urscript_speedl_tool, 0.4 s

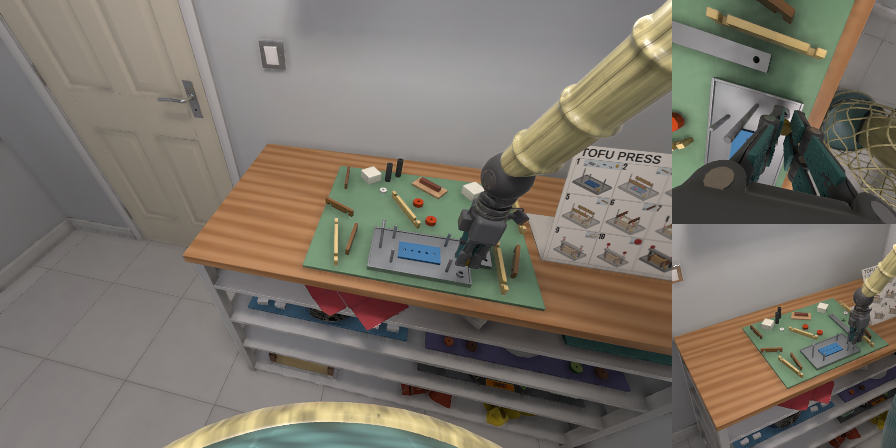R 309 551 452, 0 100 0, -22 0 -97, 11. Base. Camera 641, 0 70 72, 100 0 0

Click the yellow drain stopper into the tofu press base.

speedl(in_tool([-0.001, 0.001, 0.049, 0.00, 0.00, 0.00]), a=5)
rq_move(254)
set_base([0.000, 0.000, 0.000])
